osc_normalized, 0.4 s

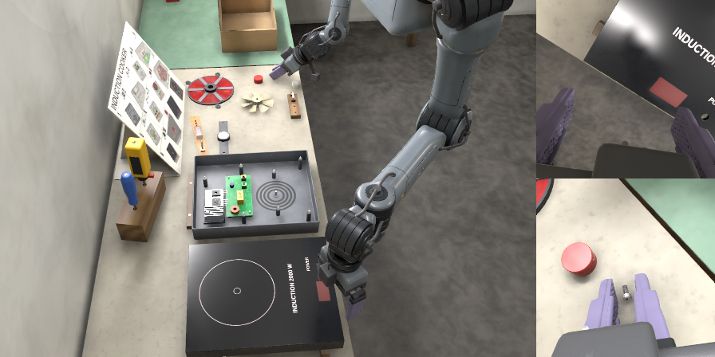R 95 -552 799, 53 -45 -72, -65 -76 0, 19. L 280 400 935, 0 0 -100, 17 -98 0, 94. Base. Camera 595 902 1900, -21 -65 -73, -95 31 0

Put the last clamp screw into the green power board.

[0.000, 0.000, 0.000, 0.000, 0.000, 0.000, 0.72, 0.000, 0.000, 0.000, 0.000, 0.000, 0.000, -1.00, 0.000, 0.000, 0.000]
